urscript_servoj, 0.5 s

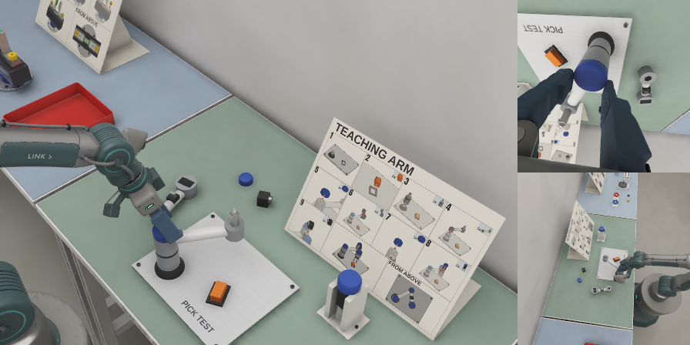R joints 9 -15 133 -2 43 7, 391 -66 150, 32 -8 -94, 25 97 0, 48. Torso joints 17. Base. Camera -37 -832 1134, 48 53 -70, 74 -67 0
servoj([0.1621, -0.2565, 2.3170, -0.0388, 0.7442, 0.1140])
rq_move(120)
set_torso([0.017])
set_base([0.000, 0.000, 0.0000])

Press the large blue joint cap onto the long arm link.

servoj([0.1641, -0.2550, 2.3184, -0.0343, 0.7409, 0.1088])
rq_move(146)
